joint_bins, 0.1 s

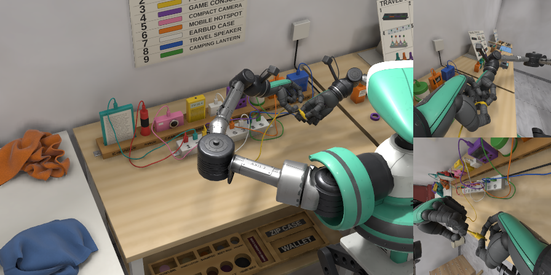R joints 71 43 -66 96 124 -59 66, 464 26 159, -58 82 -1, 55 38 -75, 0, tips 17 35 106, 20 55 107, 7 45 63, -10 43 56, -22 42 51. L joints 101 49 -91 92 143 -58 -8, 480 36 199, -57 -47 -67, -62 78 -3, 12, tips 17 -28 106, 18 -66 108, 6 -43 75, -10 -40 67, -21 -39 60. Torso joints 201. Base. Camera -656 872 1324, 67 -31 -67, -41 -91 1

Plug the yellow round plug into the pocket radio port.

128 128 128 128 128 128 128 1 128 128 128 128 128 128 128 128 128 128 128 128 128 128 128 125 127 128 127 127 129 126 31 128 128 128 128 128 128 128 128 128 128 128 128 128 128 128 128 128 128 128
